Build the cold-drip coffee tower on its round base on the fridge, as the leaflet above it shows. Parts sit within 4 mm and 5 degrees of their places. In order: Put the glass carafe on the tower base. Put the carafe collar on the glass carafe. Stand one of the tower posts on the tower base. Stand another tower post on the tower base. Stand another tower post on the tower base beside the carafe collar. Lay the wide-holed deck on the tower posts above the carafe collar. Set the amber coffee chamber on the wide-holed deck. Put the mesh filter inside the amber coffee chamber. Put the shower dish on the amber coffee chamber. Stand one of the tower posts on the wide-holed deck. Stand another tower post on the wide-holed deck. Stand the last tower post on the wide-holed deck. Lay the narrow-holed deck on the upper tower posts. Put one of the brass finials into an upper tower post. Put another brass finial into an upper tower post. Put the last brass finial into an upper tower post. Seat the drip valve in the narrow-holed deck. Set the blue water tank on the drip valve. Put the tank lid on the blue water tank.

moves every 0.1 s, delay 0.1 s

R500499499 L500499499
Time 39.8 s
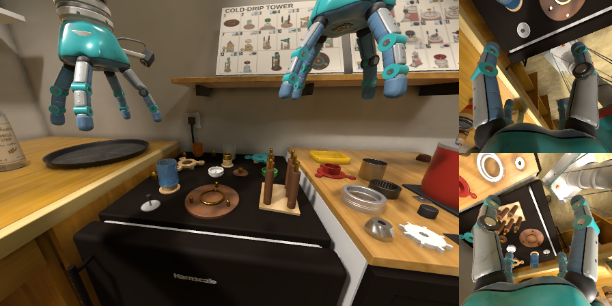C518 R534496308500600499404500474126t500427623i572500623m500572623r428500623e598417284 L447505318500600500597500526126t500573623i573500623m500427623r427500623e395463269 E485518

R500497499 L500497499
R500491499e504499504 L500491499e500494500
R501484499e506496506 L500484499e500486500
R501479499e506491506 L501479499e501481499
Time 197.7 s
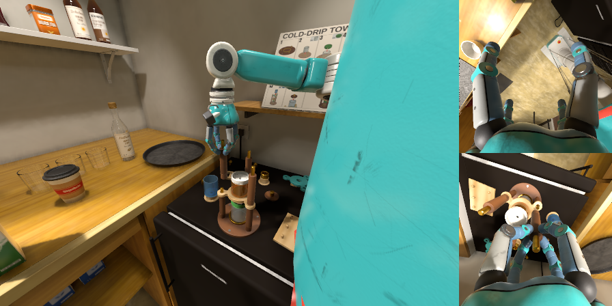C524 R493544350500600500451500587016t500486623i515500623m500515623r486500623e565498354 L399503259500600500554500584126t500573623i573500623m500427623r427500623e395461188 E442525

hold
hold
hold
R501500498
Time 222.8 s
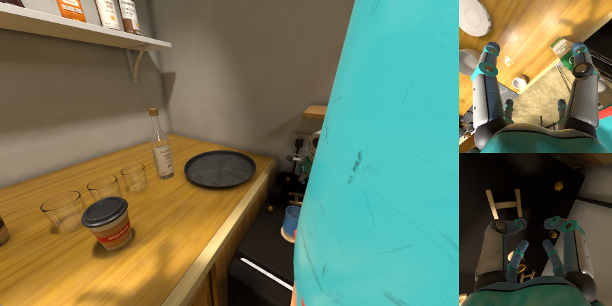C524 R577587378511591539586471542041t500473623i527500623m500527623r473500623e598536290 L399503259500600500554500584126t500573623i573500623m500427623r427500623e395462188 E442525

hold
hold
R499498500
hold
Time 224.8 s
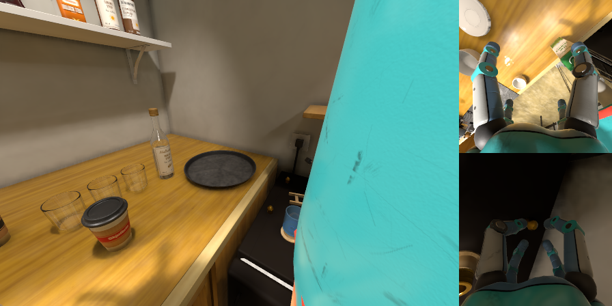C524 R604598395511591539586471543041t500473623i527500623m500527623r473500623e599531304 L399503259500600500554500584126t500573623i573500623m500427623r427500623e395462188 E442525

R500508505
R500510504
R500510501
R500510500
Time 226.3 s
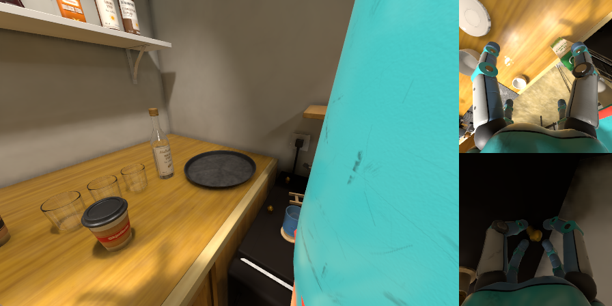C524 R604605397511591539586471543036t500476623i524500623m500525623r475500623e595533308 L399503259500600500554500584126t500573623i573500623m500427623r427500623e395462188 E442525

Rt500505500i495500500m500496500r504500500
Rt500505500i495500500m500496500r504500500
Rt500505500i495500500m500496500r504500500
Rt500505500i495500500m500496500r504500500
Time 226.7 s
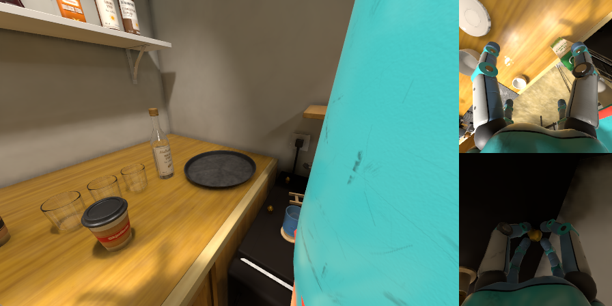C524 R604605397511591539586471543026t500482623i519500623m500521623r479500623e595533308 L399503259500600500554500584126t500573623i573500623m500427623r427500623e395462188 E442525

Rt500505500i495500500m500496500r504500500
Ri494500500m500495500r504500500
Rt500500499i499500499m500501500r502500500
Rt500504498i494500497m500494498r505500498
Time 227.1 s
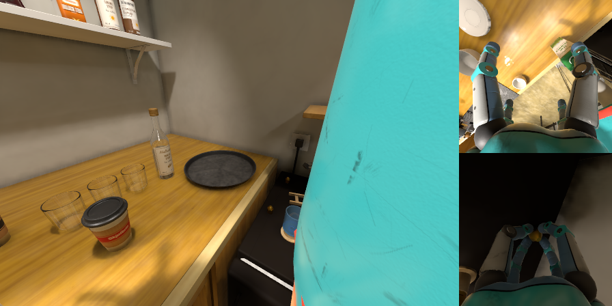C524 R604605397511591539586471543019t500486624i515500624m500518624r483500623e595533308 L399503259500600500554500584126t500573623i573500623m500427623r427500623e395462188 E442525

Rt500508496i489500494m500489495r510500495
Rt500510495i487500493m500487493r512500494
Rm500488494
Rt500508496
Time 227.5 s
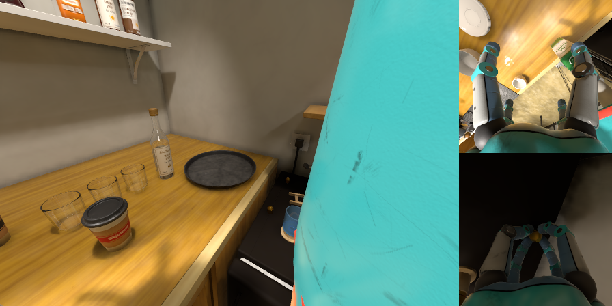C524 R604605397511591539586471543017t500487623i514500623m500517623r484500623e595533308 L399503259500600500554500584126t500573623i573500623m500427623r427500623e395462188 E442525

Ri489500495
hold
hold
R499492498
R496485496
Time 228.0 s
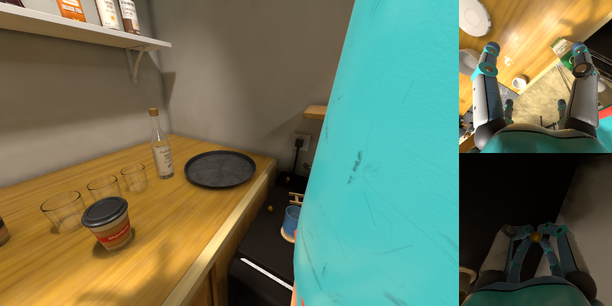C524 R604604396511591539586471543017t500487623i514500623m500517623r484500623e596533307 L399503259500600500554500584126t500573623i573500623m500427623r427500623e395462188 E442525

R488481488
R480480480
R473479473e510502473
R468478468
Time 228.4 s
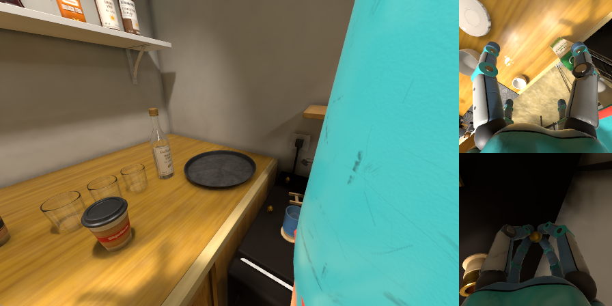C524 R597597390511591539586471543017t500487623i514500623m500517623r484500623e598533301 L399503259500600500554500584126t500573623i573500623m500427623r427500623e395462188 E442525

R466477467
R466475468
R470474470498496499500
R475475474496492498500
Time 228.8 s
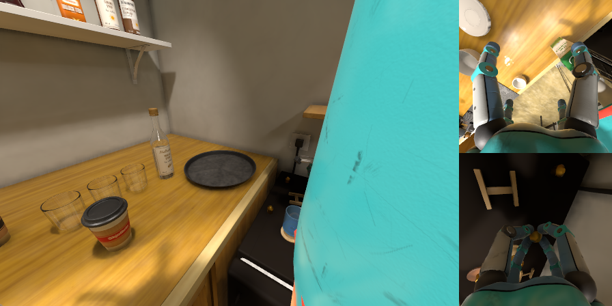C524 R582586376511591539585471543017t500487623i514500623m500517623r484500623e601534288 L399503259500600500554500584126t500573623i573500623m500427623r427500623e395462188 E442525

R482481481495488497500
R489488488494484495500
R492490492493483495500e513485510
R493491492493483496500e513484511
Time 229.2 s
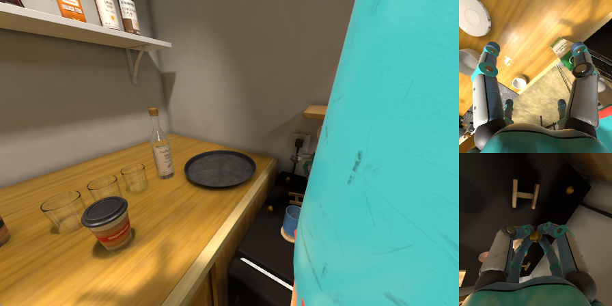C524 R575579368510594534573470562017t500487623i514500623m500517623r484500623e604531287 L399503259500600500554500584126t500573623i573500623m500427623r427500623e395462188 E442525

R494491493494483496500
R494492493494483496500
R493491493494482497500
R493491493494482497500
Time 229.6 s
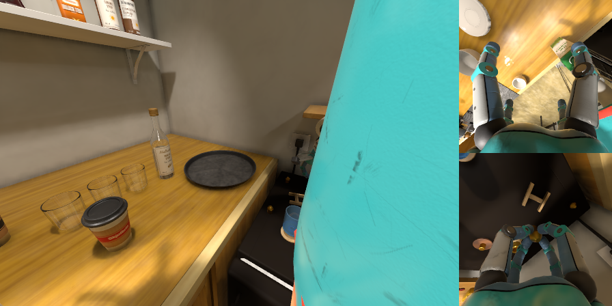C524 R572576365508596527552473581017t500487623i514500623m500517623r484500623e609525291 L399503259500600500554500584126t500573623i573500623m500427623r427500623e395462188 E442525

R493491492494483497500
R493491492494483497500
R493491492494482498500
R493491493494482498500
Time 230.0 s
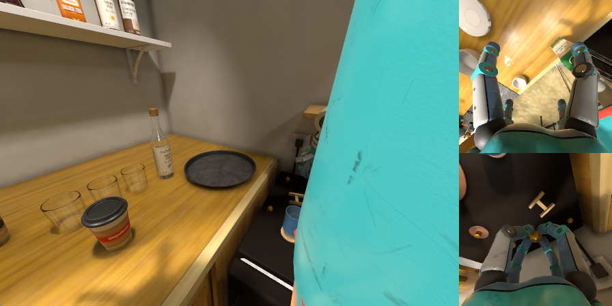C524 R569573361506598520527479594017t500487623i514500623m500517623r484500623e613519296 L399503259500600500554500584126t500573623i573500623m500427623r427500623e395462188 E442525

R494491493494483499500
R494491492494483499500
R493491492495482499500
R493491493495482499500
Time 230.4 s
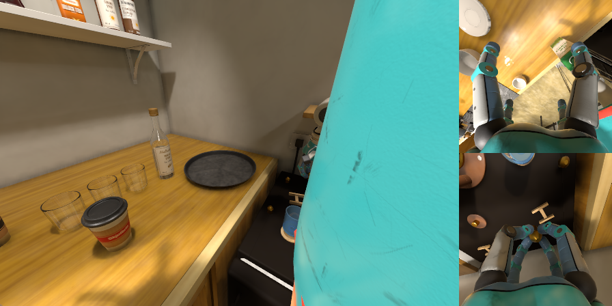C524 R565569358504599513500487599017t500487623i514500623m500517623r484500623e615514300 L399503259500600500554500584126t500573623i573500623m500427623r427500623e395462188 E442525

R493491493495482500500
R494492493495483500500
R496494496497490500500
R499497498499497500500
